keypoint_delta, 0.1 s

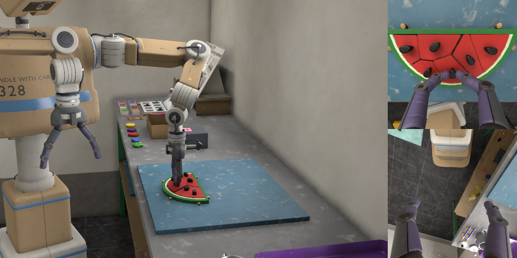R -320 444 1196, 0 100 0, 84 0 54, 126, tips 0 -74 146, 0 74 147. L -50 642 1521, 0 100 0, 25 0 -97, 10, tips 0 14 146, 0 -12 146. Base. Camera 693, 0 29 96, 100 -1 0

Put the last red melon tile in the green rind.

R500500500 L499503500498499510503499491t500493497i500510497 B500500500
